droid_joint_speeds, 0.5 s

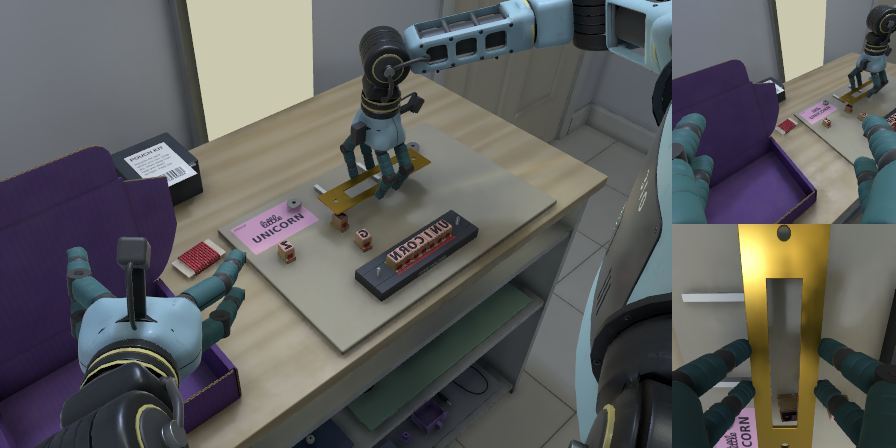R joints 59 63 -76 96 -106 78 56, 470 -334 74, 1 -1 -100, -92 39 -1, 46, tips 19 -31 130, 19 32 131, -19 32 131, -19 -31 131. L joints -1 49 8 131 -91 55 -125, 466 164 319, 54 -77 -34, -83 -54 -12, 112, tips 19 66 131, 19 -66 131, -19 -66 131, -19 66 131. Torso joints 706. Base. Camera 172 415 720, 32 -65 -68, -89 -45 1

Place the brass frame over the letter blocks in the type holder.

[-0.16, 0.14, -0.07, 0.72, -0.23, 0.03, 0.61, 0.72, 0.000, 0.000, 0.000, 0.000, 0.000, 0.000, 0.000, 0.000, 0.000, 0.000, 0.000, 0.000, 0.00, 0.00, 0.00, 0.00, 0.00, 0.00, 0.00, 0.00, 0.000, 0.000, 0.000, 0.000, 0.000, 0.000, 0.000, 0.000, 0.000, 0.000, 0.000, 0.000, 0.000, 0.000, 0.000, 0.000]
